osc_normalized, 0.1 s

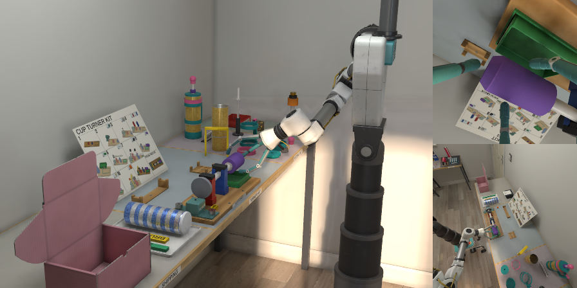R 506 -224 95, 79 -5 -61, 7 100 1, 82, tips 0 -47 199, 41 23 200, -41 23 199. Base. Camera -157 1979 869, 31 -90 -30, -95 -32 0

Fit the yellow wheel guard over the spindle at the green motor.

[-0.046, 0.000, 0.041, 0.015, 0.006, -0.014, 0.06, 0.000, 0.000, 0.000, 0.000, 0.000, 0.000, 0.000, 0.000, 0.000, 0.000, 0.000, 0.000]
